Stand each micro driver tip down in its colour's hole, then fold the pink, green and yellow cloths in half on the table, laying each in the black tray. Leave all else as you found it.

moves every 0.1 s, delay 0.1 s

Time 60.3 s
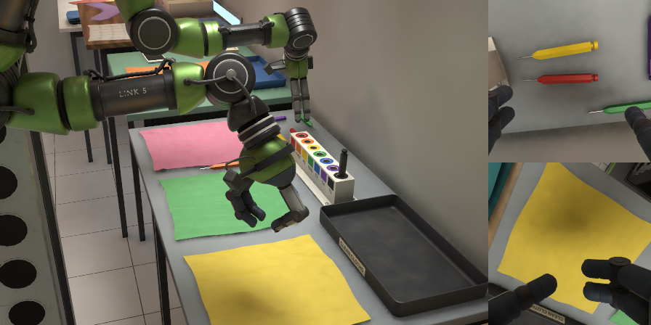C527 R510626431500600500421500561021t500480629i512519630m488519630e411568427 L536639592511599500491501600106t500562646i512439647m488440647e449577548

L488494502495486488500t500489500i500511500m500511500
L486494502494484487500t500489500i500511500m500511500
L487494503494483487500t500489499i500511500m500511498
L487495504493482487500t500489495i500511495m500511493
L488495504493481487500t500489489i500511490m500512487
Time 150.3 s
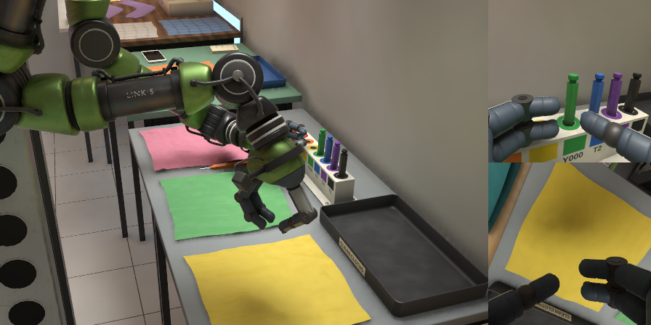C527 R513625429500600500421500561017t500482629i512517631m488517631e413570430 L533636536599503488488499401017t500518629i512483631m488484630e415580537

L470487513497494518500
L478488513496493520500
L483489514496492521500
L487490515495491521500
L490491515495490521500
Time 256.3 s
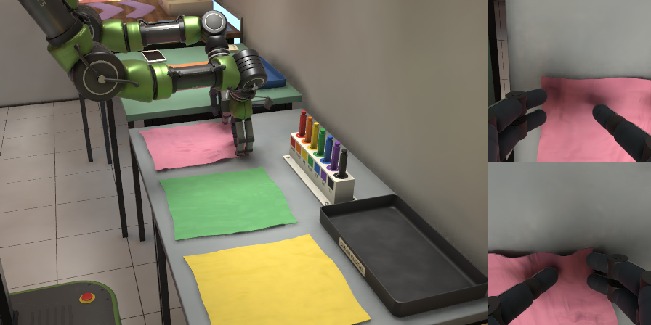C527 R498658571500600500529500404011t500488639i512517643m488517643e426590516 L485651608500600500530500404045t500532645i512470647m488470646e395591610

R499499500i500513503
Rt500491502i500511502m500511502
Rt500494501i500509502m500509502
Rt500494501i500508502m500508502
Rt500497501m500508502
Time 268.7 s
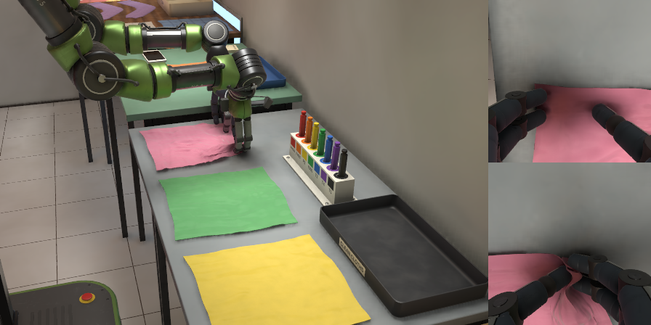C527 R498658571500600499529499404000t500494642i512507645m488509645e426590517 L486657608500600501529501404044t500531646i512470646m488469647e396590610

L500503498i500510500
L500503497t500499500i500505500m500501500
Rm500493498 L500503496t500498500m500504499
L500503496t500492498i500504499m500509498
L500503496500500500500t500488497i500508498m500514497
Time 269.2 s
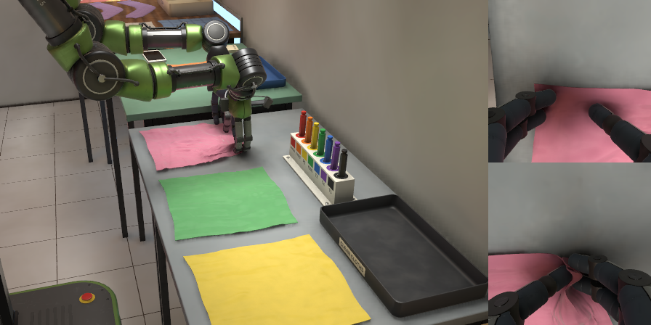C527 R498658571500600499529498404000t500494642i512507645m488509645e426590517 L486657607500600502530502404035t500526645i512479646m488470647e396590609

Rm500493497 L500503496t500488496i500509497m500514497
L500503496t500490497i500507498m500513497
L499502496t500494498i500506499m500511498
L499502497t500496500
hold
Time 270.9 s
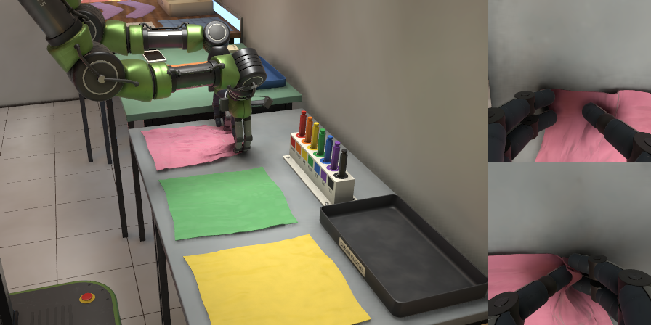C527 R498658571500600499529499404000t500494642i512507645m488508645e426590516 L487657606500600502530502405032t500525646i512474647m488477647e397590609

R500499497 L498499499t500516499i500490499m500488499
R501499495 L499498499i500501499m500502499
R501499495 L499496499i500505500m500507500
R500499495 L499495500t500496501i500505500
R500498495 L498495501t500491501
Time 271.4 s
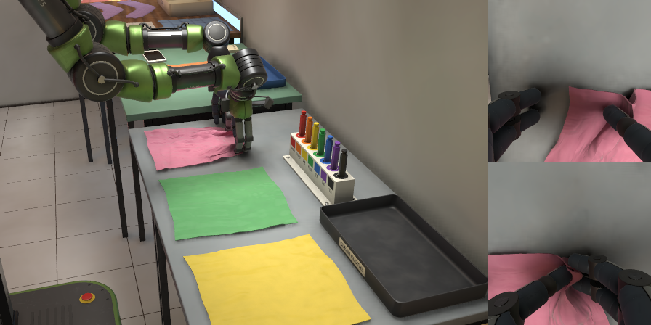C527 R498658570500600499529499404000t500494642i512507645m488508645e426590516 L487657606500600502530502405060t500543645i512465647m488466647e396590609

R500498495 L498496502499500500500i500502500
Lt500495500
R500499497 L499498501
hold
Lt500499500
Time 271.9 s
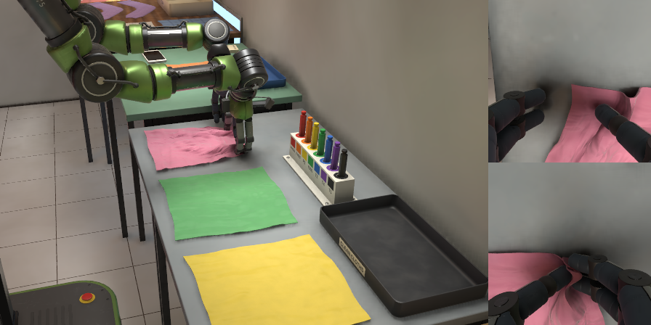C527 R499657568500600499529499404000t500494642i512507645m488508645e426590515 L486656607500600501530501404049t500534645i512468647m488467647e396590609

hold
hold
L500499498
L501498496
L502498492
L503499490
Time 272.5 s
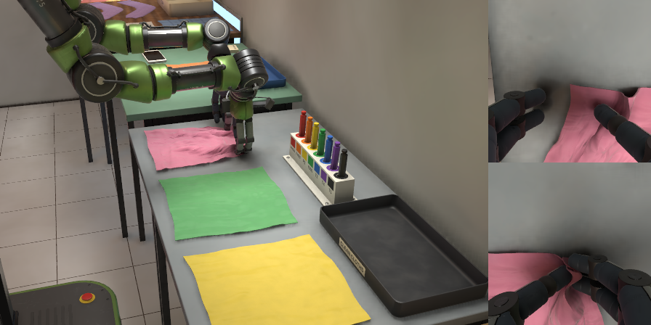C527 R499657568500600499529499404000t500494642i512507645m488508645e426590515 L487656606500600501530501404048t500533645i512468647m488467647e397590609

L502501490
L501502493
L500502496
hold
hold
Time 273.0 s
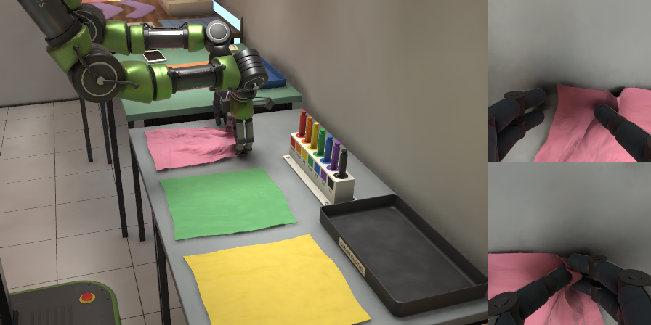C527 R499657568500600499529499404000t500494642i512507645m488508645e426590515 L488656603500600501530501404048t500533645i512468647m488467647e397590608

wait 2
L499500499
L499502499500501500500
L499503499
L499503500
L499503500
L499503500
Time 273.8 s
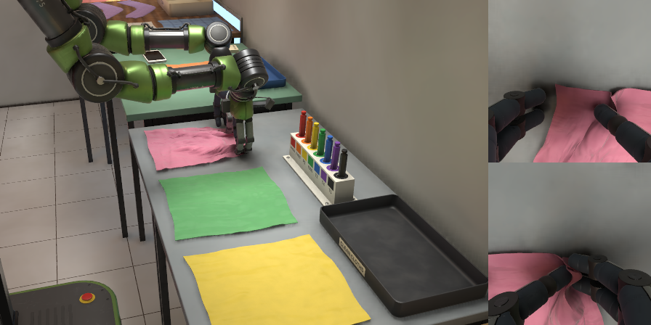C527 R499657568500600499529499404000t500494642i512507645m488508645e426590515 L488657603500600501529501404048t500533645i512468647m488467647e398589608

L499504500
hold
L499503500
hold
hold
Lt500492500i500508500m500509500
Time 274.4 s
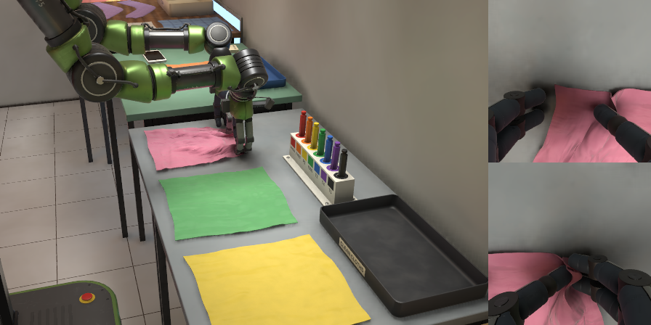C527 R499657568500600499529499404000t500494642i512507645m488508645e426590515 L488658603500600500529500404048t500533645i512468647m488467647e398589608

Lt500499500i500501500m500502500
L499502501t500494499i500504499m500506499
Lt500488498i500507499m500509498
Lt500485497i500509498m500511498
Lt500486497i500508498m500509498
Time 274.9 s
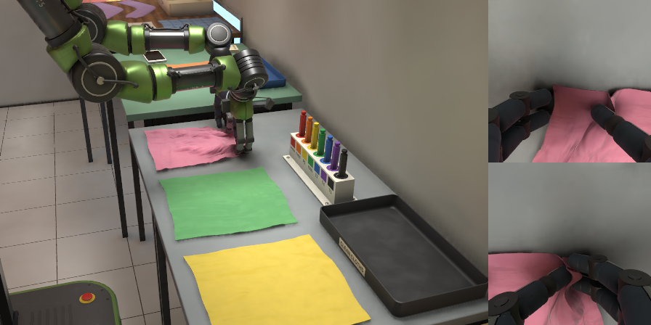C527 R499657568500600499529499404000t500494642i512507645m488508645e426590515 L488658603500600500529500404031t500525644i512477645m488477645e398589608

Lt500501501i500500501m500500501
Lt500503502i500498501m500499501
R499499500 L498501500t500498500i500502500m500502500
L498502499t500492498i500507498m500507498
Lt500491497i500509498m500508498
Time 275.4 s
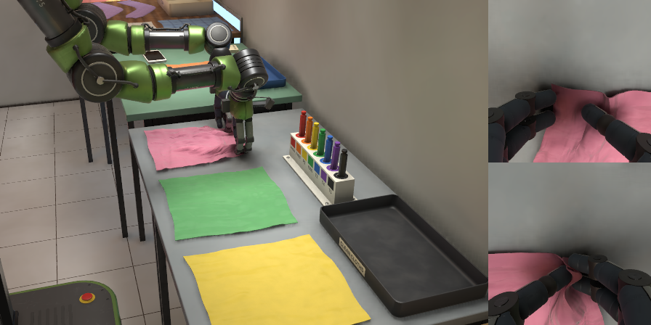C527 R499657568500600499529499404000t500494642i512507645m488508645e426590515 L488658603500600500529500404021t500519643i512481645m488481645e398589608

Lt500492498m500507499
L499502500
Lt500500501i500500501m500501501
Lt500502502m500499501
Lt500504503i500498502
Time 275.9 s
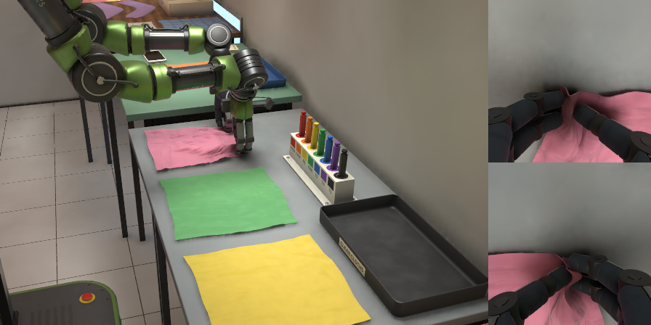C527 R498657568500600499529499404000t500494642i512507645m488508645e426590515 L488658603500600501529501404008t500512642i512487644m488487644e398589608

Lm500498502
L499502500
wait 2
Lt500503502i500499501m500499501
L499502499t500499500i500502500m500502500
L499501499t500495499i500505499m500505499
L499500499t500493498i500507498m500507498
Li500507498m500508498
Lt500495498i500506498m500507498
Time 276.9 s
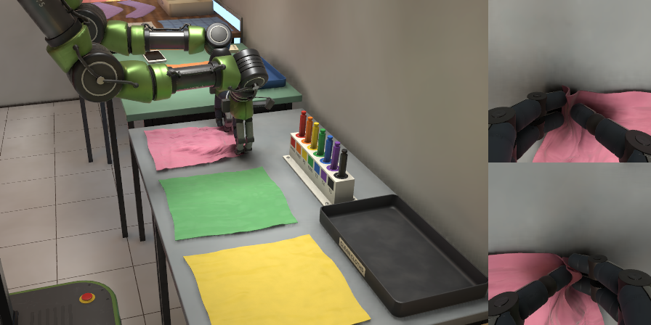C527 R499657568500600499529499404000t500494642i512507645m488508645e426590515 L488658603499600501529501404000t500507642i512491644m488491644e398589608

L499500500t500495499
Lm500504499
Lt500495498i500505499
Lt500495498m500505499
Li500506498
Lt500494498m500506498
Li500506498
hold
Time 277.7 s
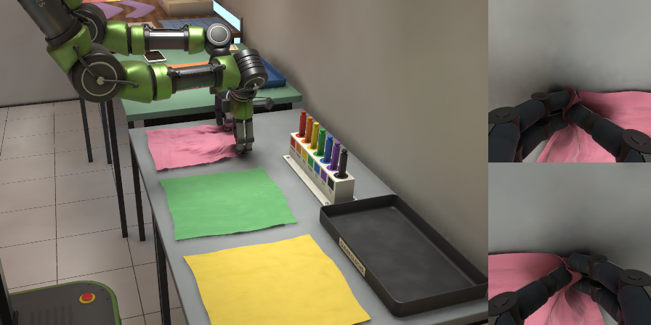C527 R499657568500600499529499404000t500494642i512507645m488508645e426590515 L488658603500600501529501404000t500506643i512492645m488493645e398589608

hold
R499498500 L499499500
R499496500 L499497500500500499500
R498494500501500499500 L498495500500499498500
R497492500501500498500 L497492500i500507498m500506498
R496490501501500498500 L496489501500499497500
R495489502501500497500 L495488501t500493497
R494490503 L495488502501500497500m500506497
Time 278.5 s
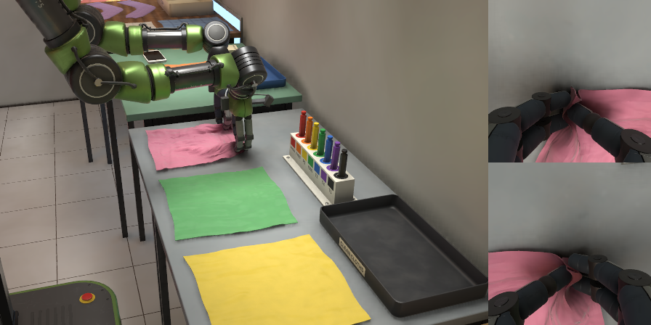C527 R498655569502600500530499404000t500494642i512507645m488508645e424591515 L487656603502600501530500404000t500506643i512493645m488494645e395591608

R494491503501500498500 L495490502i500507497
R494492503501500498500 L495492502501500498500
R495494502 L496493501
R496496501501500499500 L497495500500500499500
L498498500
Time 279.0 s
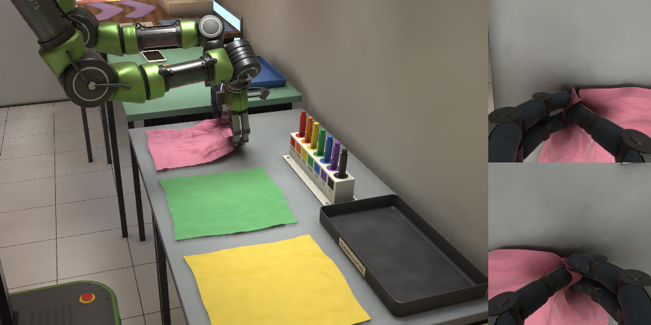C527 R496652570505600501529499404000t500494642i512507645m488508645e421593514 L486652604505600502530500405000t500506643i512493645m488494645e392592608

L499499500
hold
hold
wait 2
R499498500500500499500 L498497500500500498500
R498496499501500497500 L498495500501500496500
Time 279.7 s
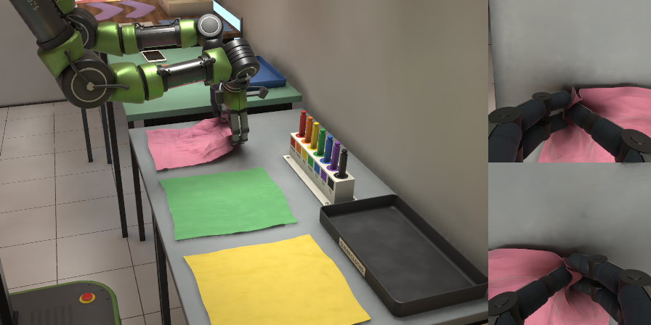C527 R496651570505600501529500404000t500494642i512507645m488508645e421593514 L486652604505600501530500404000t500506643i512493645m488494645e392592608

R497493499502500494500 L497493500502500494500
R496490498503500491500 L496491500503500492500
R495488498503500489500 L495489500503500490500
R494487497504500488500 L493488500504500488500
R494487497504500488500 L493487500504500487500
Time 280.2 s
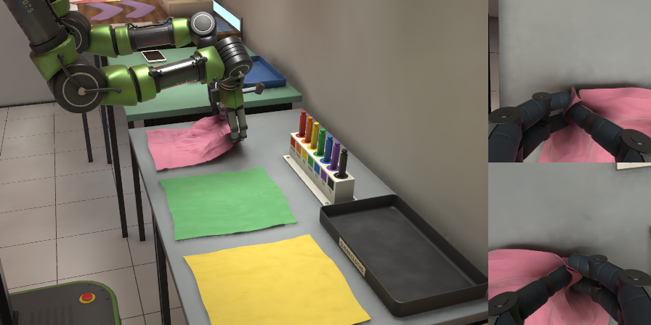C527 R495648569515599504529500404000t500494642i512507645m488508645e414595511 L485649604515599504530500404000t500506643i512493645m488494645e384595607

R493487497504500487500 L492487500504500487500
R492488497504500487500 L491487499504500487500
R490488496504500487500 L490488499504500488500
R490488495504500487500 L489489499504500488500
R489489495504500487500 L489489498504500487500
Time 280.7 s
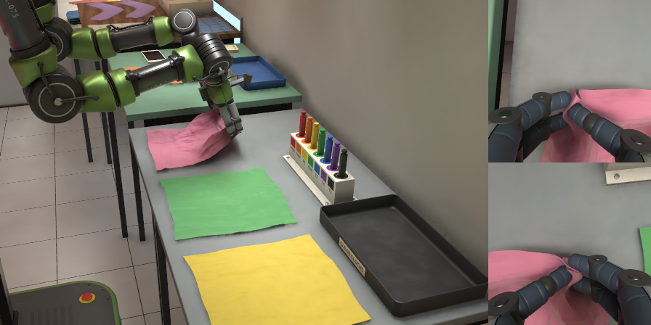C527 R493644568532594510529500404000t500494642i512507645m488508645e403599505 L482644604532594510530500404000t500506643i512493645m488494645e373598605

R488490495504500487500 L488489498504500487500
R486490495504500487500 L487490498504500487500
R485490495504500487500 L486490498504500487500
R485491494504500487500 L485491498504500487500
R484492494504500487500 L484492497504500487500
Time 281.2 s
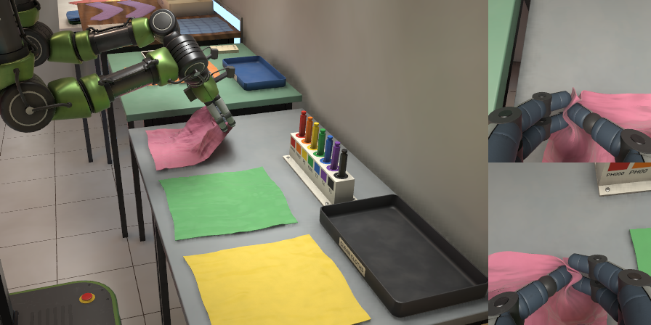C527 R488639567548587515529500404000t500494642i512507645m488508645e391600499 L478640603548587514529500404000t500507643i512493645m488494645e359600603

R483492494504500487500t500507497 L483493497504500487500
R482493493504500487500i500494497 L483493497504500487500
R481494493504500487500 L482494496504500487500
R480495492504500487500 L481495496504499487500
R479496492504500487500 L479496496504499487500
